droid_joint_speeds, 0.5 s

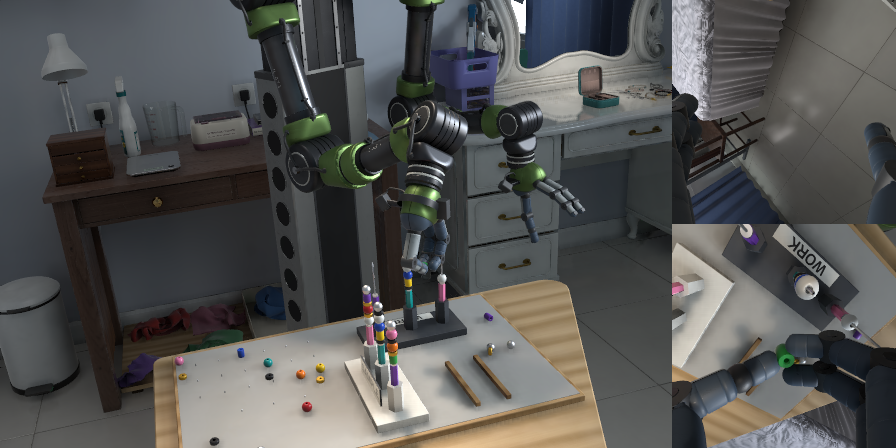R joints -4 13 103 -37 -100 -119, 550 -248 154, -1 3 -100, -37 93 3, 2, tips 0 -11 128, 12 10 131, -12 6 129. L joints 0 -18 119 -2 -100 -3, 438 224 68, 65 0 -76, -75 6 -65, 126, tips 0 75 145, 12 -74 147, -12 -74 147. Torso joints 641. Base. Camera 1346 -957 670, -77 52 -37, 59 81 -9

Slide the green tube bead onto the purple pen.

[0.18, -0.27, 0.37, 0.20, 0.18, -0.45, 1.00, 0.000, 0.000, 0.000, 0.000, 0.000, 0.000, 0.000, 0.000, 0.000, 0.00, 0.00, -0.01, 0.00, 0.00, 0.00, 0.00, 0.000, 0.000, 0.000, 0.000, 0.000, 0.000, 0.000, 0.000, 0.000, 0.000, 0.000, 0.000, 0.000]
